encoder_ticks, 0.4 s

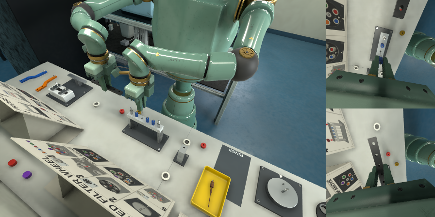R joints 70 37 -72 101 115 -120 11, 447 -169 193, -1 0 -100, -100 -1 1, 17. L joints 78 11 -86 84 112 -109 18, 453 8 179, 0 0 -100, -100 -1 0, 11. Torso joints 484. Base. Camera 809 280 642, -61 -31 -73, -50 87 5
2846,2466,1224,3199,3354,684,2175,17,2941,2174,1071,3000,3317,804,2252,11,484,0,0,2048

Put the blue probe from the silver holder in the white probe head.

2846,2466,1224,3199,3355,684,2175,0,2899,2170,1066,2980,3261,837,2222,0,484,0,0,2048
